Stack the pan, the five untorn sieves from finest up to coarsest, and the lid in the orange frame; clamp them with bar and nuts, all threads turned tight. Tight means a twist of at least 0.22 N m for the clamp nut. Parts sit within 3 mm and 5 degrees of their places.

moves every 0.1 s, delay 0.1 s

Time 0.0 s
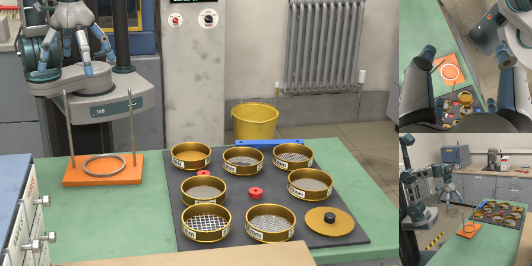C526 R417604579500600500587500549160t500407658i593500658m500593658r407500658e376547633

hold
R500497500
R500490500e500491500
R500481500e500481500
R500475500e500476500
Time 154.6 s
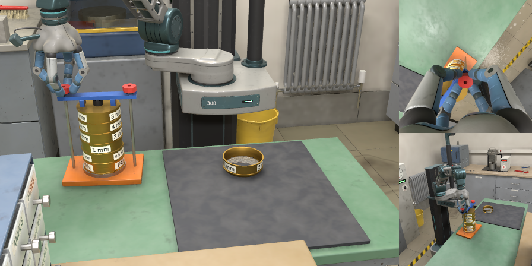C526 R414610549500600500533500594027t500477657i522500657m500523657r477500658e449555609

R500500501501514501500
hold
hold
R500499501t500517492i475499486m500475486r526499486
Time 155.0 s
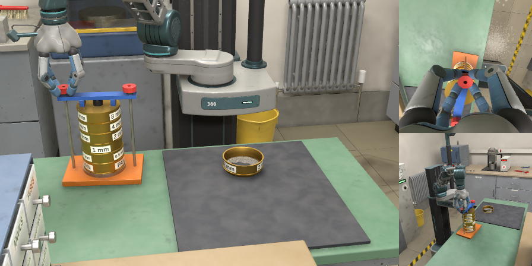C526 R414610549500600500553500585027t500477657i523500657m500523657r477500658e450554607

hold
hold
R500499501500498500500t500509496i487499494m500487494r514499494
R500499501500495500500t500501500i501500500m500501500r501500500
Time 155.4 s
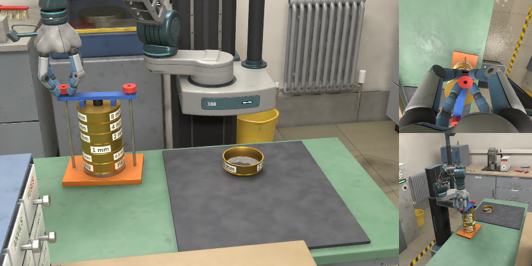C526 R414610549500600500552500585027t500477657i523500657m500523657r477500658e450553607

R500500501500489500500t500498500i502500500m500502500r498500500
R500500501500481500500t500496500i504500500m500504500r496500500
R500500501500465500500t500495499i505500499m500505499r495500499
R501500500500451500500i504500500m500504500r495500499
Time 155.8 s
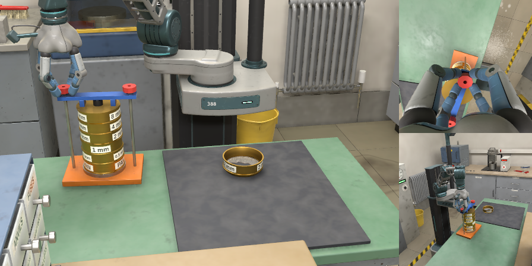C526 R414610549500600500539500592033t500474658i525500657m500526658r474500658e449553608

R501500499500444500500t500498500m500502500r498500499
R500499499500442500500
R499499500500442500500
R500498500499442500500
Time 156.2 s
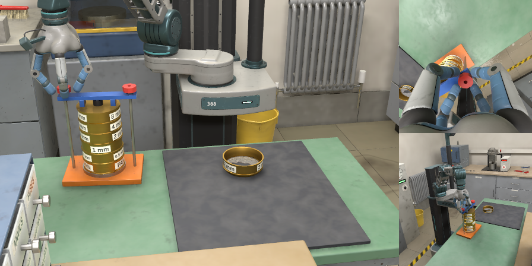C526 R414610549500600501465499594040t500470657i529500657m500529657r470500657e448552611

R500499500500443499500
R500499500500443500500e499493500
R499500500500443500500
R501500499500442500500
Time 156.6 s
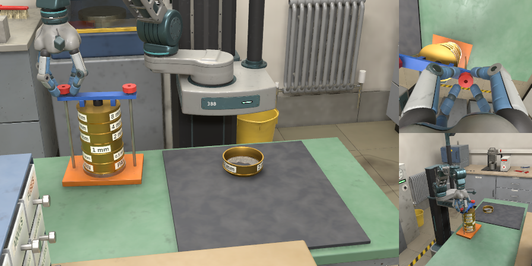C526 R414610549500600500407500537040t500470657i529500657m500529657r470500657e447550613

R500500501500443500500
R500500500500443500500e500502501
R500500500500443500500
R500500499500442500500e494512501
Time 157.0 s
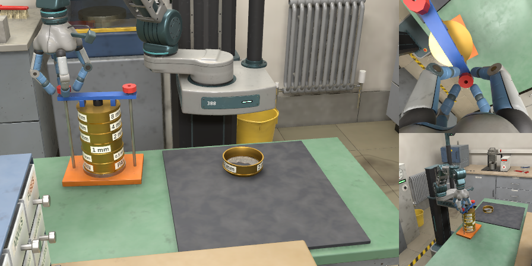C526 R415610549500600500415500447040t500470657i529500657m500529657r470500657e447550613

R499500501500442500500
R499500501500442500500
R500501500500443500500
R501501500500443500500
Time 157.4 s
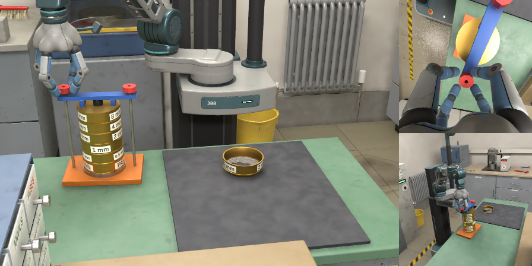C526 R414609549500600500472500404040t500470657i529500657m500529657r470500657e444553613

R500500501500443500500
R500500500500443500500
R501501499501443500500
R501501500501443500500
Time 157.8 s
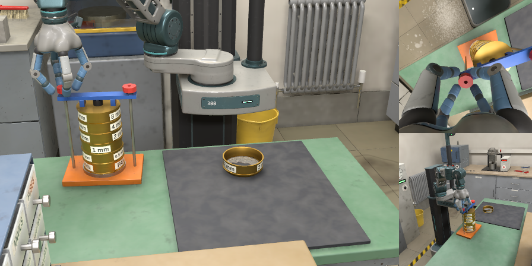C526 R414609549500600500552500415040t500470657i529500657m500529657r470500657e441554612

R500500500500443500500
R500500500500443500500
R500500500500443500500
R500500500501443500500
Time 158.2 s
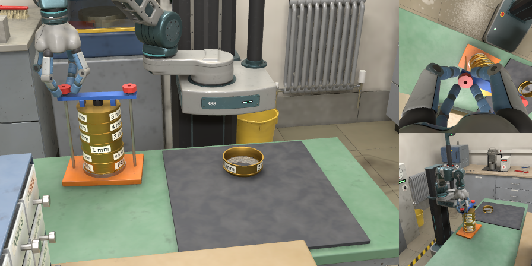C526 R414609549500600500598500481040t500470657i529500657m500529657r470500657e438554608

R500500500501443500500e499499496
R500500500500446500500
R501500501500465500500e500500500
R500500500
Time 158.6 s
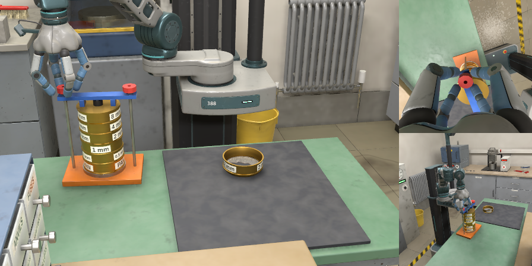C526 R414609549500600500581500558040t500470657i529500657m500529657r470500657e437553606

hold
hold
hold
R500500499500502500500t500505500i495500500m500495500r504500500
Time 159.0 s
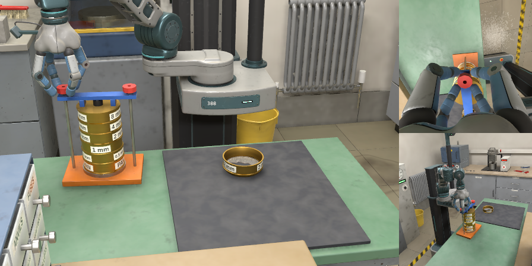C526 R414609549500600500574500567040t500470657i529500657m500529657r470500657e437553606

R500500500500504500500
R500500500500509500500t500505500i495500500m500495500r504500500
R500500500500514500500t500505500i495500500m500495500r504500500
R500500500500522500500t500501500i501500500m500498500r499500500
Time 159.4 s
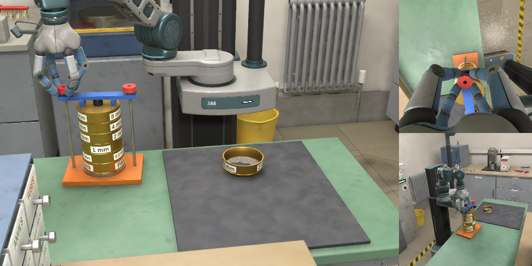C526 R414610549500600500578500563031t500475658i525500657m500525657r473500657e437554606

R500500500500531500500t500506497i491500496m500491496r509500496
R500500500500544500500t500512494i481500491m500481491r519500491
R500500500500554500500t500516492i474500486m500475486r526500487
R500499500499559500500m500475486
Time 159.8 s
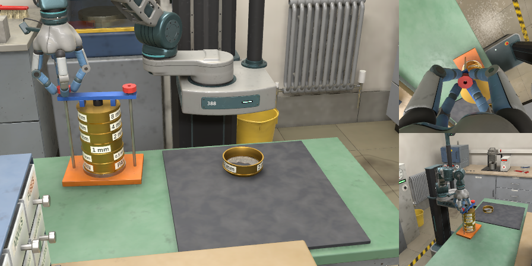C526 R414610549500600500597500523027t500477657i523500657m500523657r475500657e438553608

R500499500499559500500
R500499500500559500500i476500487r524500488
R500499500500560500500
R500499500500560500500
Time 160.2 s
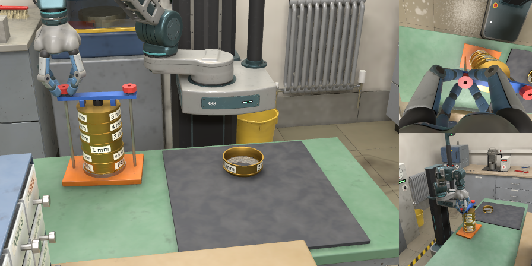C526 R414610549500600500582500442026t500478657i523500657m500523657r476500657e441553611

R499499500500560500500
R499499500500560500500
R499499500500560501500
R499499501500559501500
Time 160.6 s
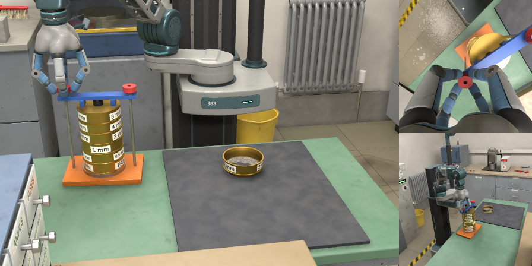C526 R414610549500600500497500400026t500478657i523500657m500523657r476500657e445553613

R499499501500560500500
R499499501500560500500
R499499501500560500500
R499499501500560500500e503489500
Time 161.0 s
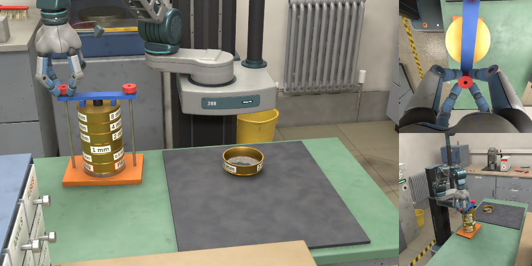C526 R414610549500600500430500429026t500478657i523500657m500523657r476500657e447554612

R499499501500560500500e500486503
R499499501500560500500
R500499501500559500500e501499502
R500499502499559500500e500498502
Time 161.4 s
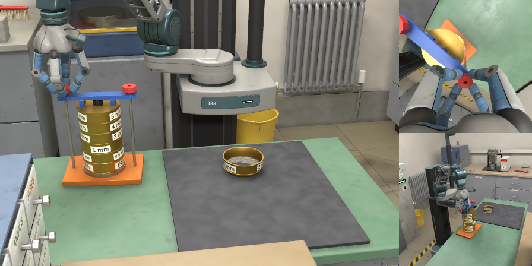C526 R414610548500600500402500518026t500477657i523500657m500523657r476500657e447551612

R500499502499560500500
R500499501500560500500e500498500
R500499501500560500500e500497499
R500499501500559500500
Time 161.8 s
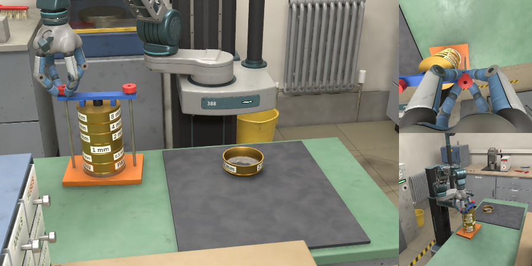C526 R414610548500600500450500587026t500477657i523500657m500523657r476500657e447550612

R500499501500560500500
R500499501500560500500e506512490
R500499501499556500500e509506484
R501499501500535500500
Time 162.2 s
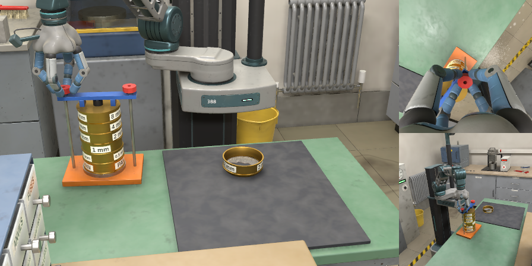C526 R414610549501600500533500594026t500477657i523500657m500523657r476500657e449555609

R501499500501514501500
R501499500501502501500
hold
hold
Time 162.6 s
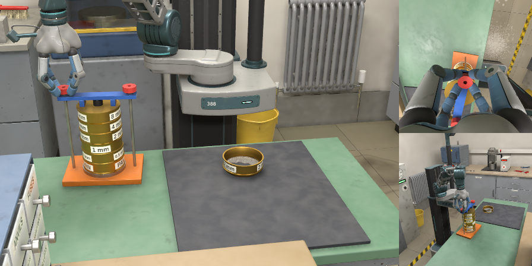C526 R414610549500600500553500585026t500477657i523500657m500523657r476500657e450554607

hold
hold
R501498501
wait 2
R501498501500498500500t500507497i487500494m500487494r513500494
R501498501500495500500t500501500i499500500m500501500r499500500
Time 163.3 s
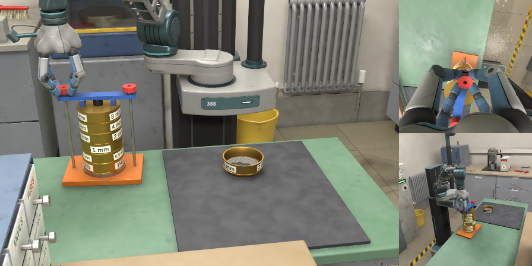C526 R414610549500600500552500585026t500477657i523500657m500523657r476500657e450554607

R501498501500489500500t500498500i502500500m500502500r498500500
R501498501500482500500t500496500i504500500m500504500r496500500
R501499500500466500500
R500500500500451500500r499500500
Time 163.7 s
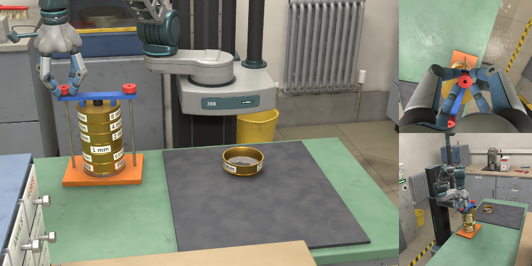C526 R414609549500600500539500592032t500474657i526500658m500525657r473500657e450553608

R499500501500444500500
R499500501500443500500t500499500i501500500m500501500
R499499500500443500500i501500500m500502500r499500500
R500499499500442499500t500499500i501500500e495494505
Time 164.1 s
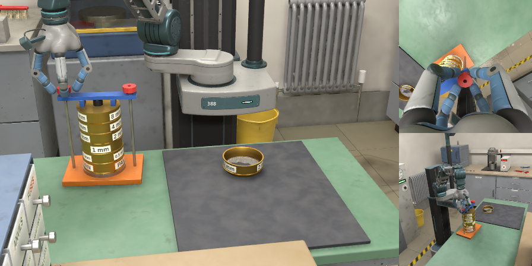C526 R414610549499600500456499590037t500472657i528500657m500528657r472500657e448551612

R500499499500442499500i501500500m500501500e497494504
R499499500500443499500
R500500500500443500500
R499499500499443500500e499501503
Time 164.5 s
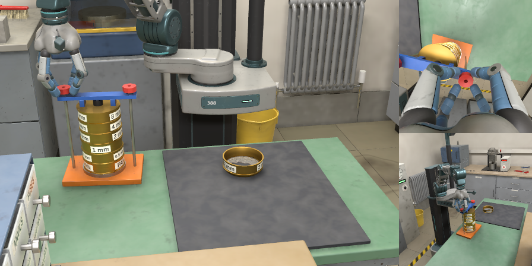C526 R414610549500600500407500537039t500471657i529500657m500529657r471500657e447549613

R500500501500442500500
R501500499500442500500e499501500
R500500499500443500500
R500500500500443500500
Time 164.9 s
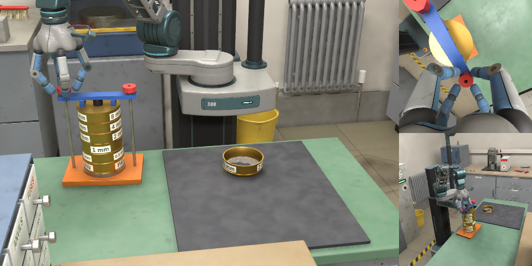C526 R414609549500600500415500447039t500471657i529500657m500529657r471500657e446550613

R500500501500443500500
R500500501500443500500
R500500500500442500500
R500501500500442500500
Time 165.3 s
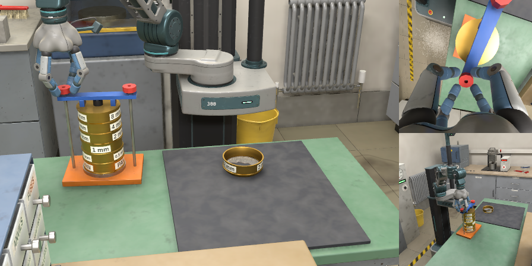C526 R414609549500600500472500404039t500471657i529500657m500529657r471500657e444553613

R500501500500443500500
R501501500500443500500
R501500500500443500500
R500500500500443500500
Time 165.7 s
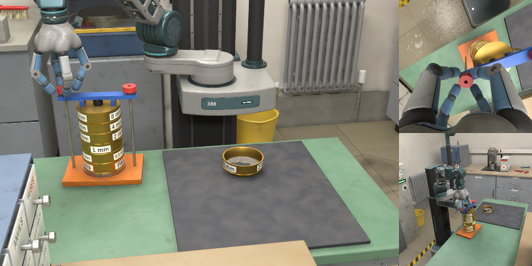C526 R414609549500600500561500421039t500471657i529500657m500529657r471500657e440553611

R500500500501443500500
R500501500501443500500
R501501500500443500500
R500500501500443500500e496500494
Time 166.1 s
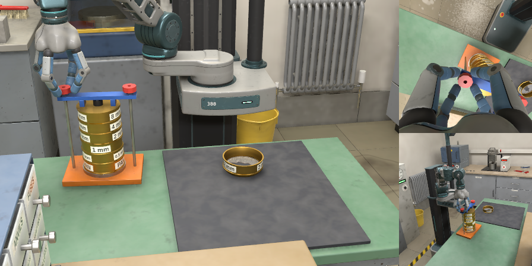C526 R414609549500600500598500481039t500471657i529500657m500529657r471500657e438553608

R500500500500443500500e499499498
R500500500501446500500
R501500500500465500500e500500500
hold
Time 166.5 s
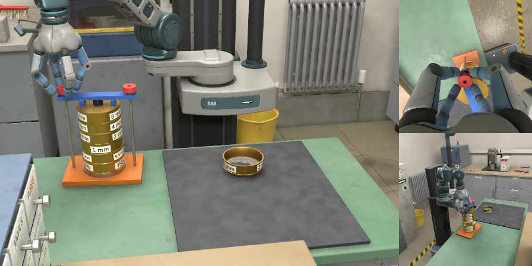C526 R414609549500600500577500564039t500471657i529500657m500529657r471500657e437553606

R500499501
hold
hold
hold
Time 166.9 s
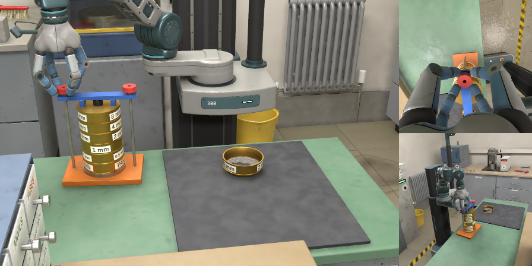C526 R414609549500600500574500567039t500471657i529500657m500529657r471500657e437553607

R500500500500502500500t500504500i495500500m500496500r504500500
R500500499500504500500
R500500499500508500500t500504500i495500500m500496500r504500500
R500500500500514500500t500499500i495500500m500496500r504500500
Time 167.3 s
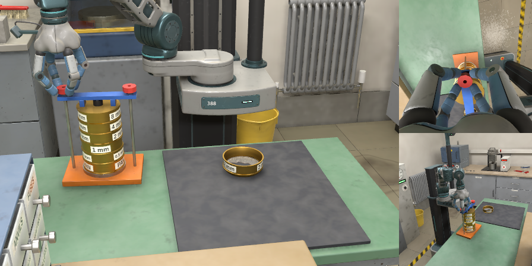C526 R414609549500600500578500563032t500474657i525500658m500526657r474500657e437553607

R500500501500522500500t500499500i499500500m500495500r505500500
R500500500500531500500t500503499i495500498m500496498r504500498
R500500500500544500500t500510496i486500493m500487493r514500493
R500500500500554500500t500516493i477500488m500478488r523500488
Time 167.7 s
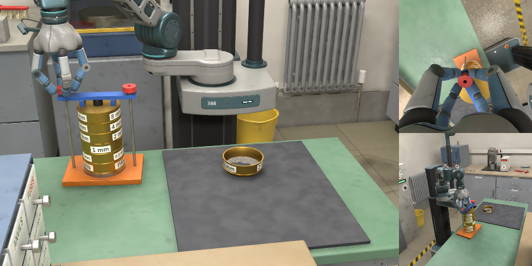C526 R414609549500600500595500532030t500475657i524500658m500524657r475500658e438553608

R499500500500559500500t500516493i474500486m500476487r525500487
R499499500500560500500t500515493
R499499500500560500500
R499499500500559500500
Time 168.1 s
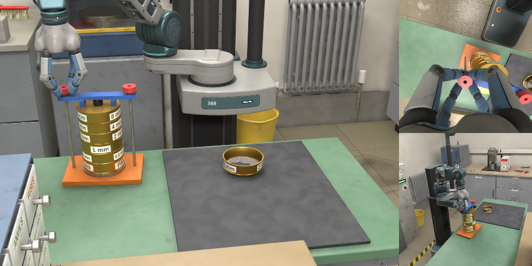C526 R414610549500600500587500451027t500477656i522500657m500523657r477500657e440553611

R499499501500559500500
R499499501500560500500
R499499501500560500500
R499499501500560500500
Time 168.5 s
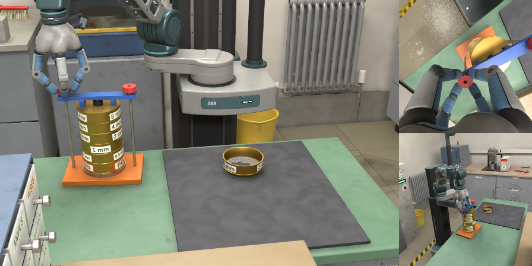C526 R414610549500600500519500402027t500477656i522500657m500523657r477500657e443553613

R499499501500560500500e506504501
R499499501500560500500
R499499501500560500500
R499500501500560500500e504493499
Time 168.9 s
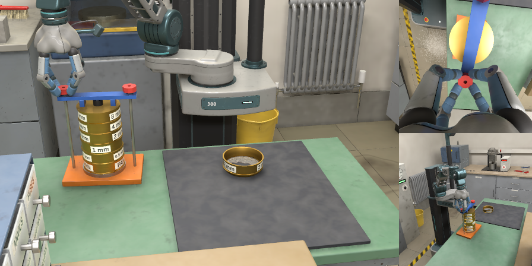C526 R414610548500600500430500429027t500477656i523500657m500523657r477500657e447552613

R499500502500560500500
R500500502500560500500
R500500501500560500500
R500500501500559500500e501495502
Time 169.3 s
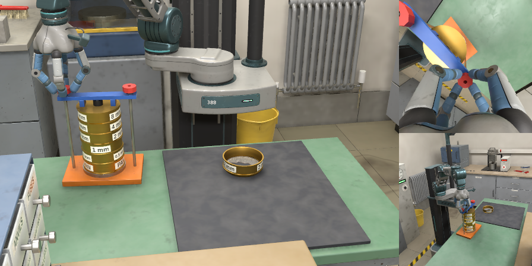C526 R414610548500600500400500497027t500477656i523500657m500523657r477500657e447552612

R500500501500559500500
R500500501500560500500i475501486r524501487
R500500501500560500500i475501486r524501487e500495502
R501500501499560500500i475501486r524501487e498489505
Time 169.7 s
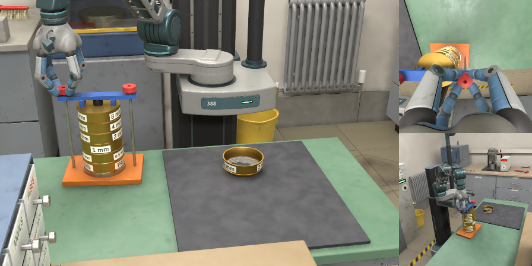C526 R414610549500600501441499581027t500477656i522500657m500522656r477500657e448552612

R500500501499560500500i475501486r524501487e497498504
R500500501500560500500i475501486r524501487e501512497
R500500500500560500500i475501486r524501487e506513489
R500500500500556500500i475502486r524502487e509504482
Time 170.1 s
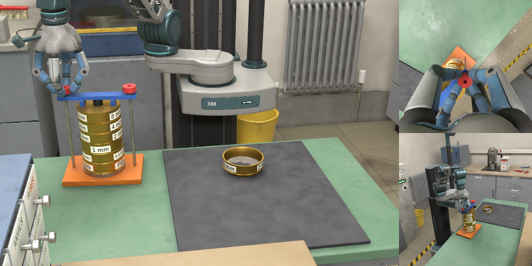C526 R414610549500600500523500597027t500477656i522500657m500523657r477500657e448554611

R500500500500535500500i475502486r524502487
R501500500500513501500i475502486r524502487
Ri475502486r524502487
Rt500513494i479502489m500481490r520502490
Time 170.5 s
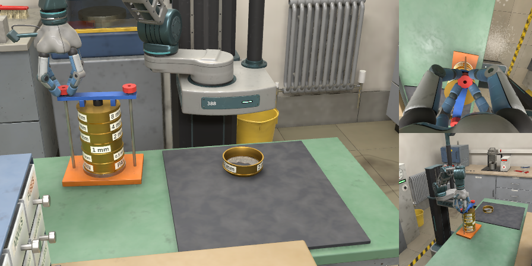C526 R414610549500600499553501585027t500477656i522500657m500523656r476500657e449555608

R500500500t500510496i482502491m500485493r516502492
R500500500501500500500i482502491r517502492
Rt500508497i486502494m500488495r513502495
R500500500500498500500t500503499i495501498m500496498r505501498
